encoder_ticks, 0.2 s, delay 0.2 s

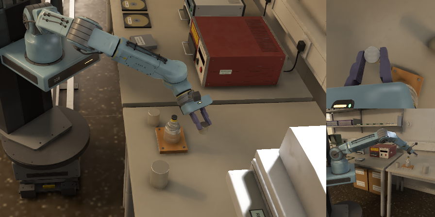R joints 21 67 54 71 -132 53 -104, 853 -5 141, 80 -23 -55, -28 -96 0, 29. Torso joints 421. Base. Camera 1343 -964 1130, -42 63 -66, 78 62 8
2288,2809,2658,2854,543,2652,865,29,421,0,0,2048

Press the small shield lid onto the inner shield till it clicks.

2433,2706,2716,3130,457,2648,968,0,420,0,0,2048
